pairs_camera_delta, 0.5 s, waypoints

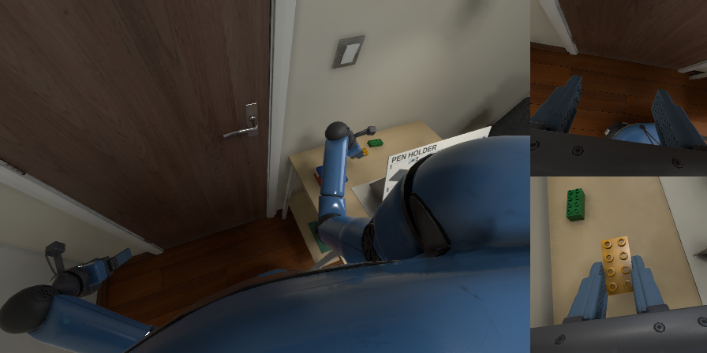R 388 -103 836, 65 20 73, 27 84 -47, 30. L -454 244 590, -11 1 99, 95 -28 10, 80. Base. Camera 748, 0 -54 -84

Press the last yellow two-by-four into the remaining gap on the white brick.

R: position x=-106 y=+29 z=-34 rotation rx=-3.9 ry=-1.3 rz=+0.8 grip=-30 | L: position x=+0 y=+0 z=+0 | base forward=+0 left=+0 turn_left=+0.0
